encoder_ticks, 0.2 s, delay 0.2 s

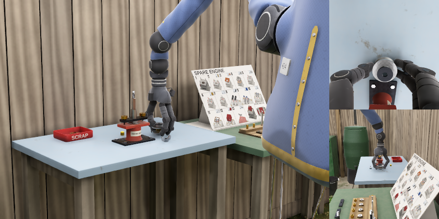R joints 14 121 -66 106 -36 18 -24, 279 -894 829, 0 1 -100, -44 90 1, 50, tips 0 -37 176, 15 35 178, -15 36 178. Torso joints 648. Base. Camera 773 1176 1322, -24 -95 -19, -97 24 1
2203,3422,1299,3252,1639,2248,1779,50,0,-37,176,15,35,178,-15,36,178,648,0,0,2048

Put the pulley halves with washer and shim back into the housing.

2205,3487,1366,3277,1588,2303,1797,35,0,-25,174,15,27,176,-15,27,176,649,0,0,2048
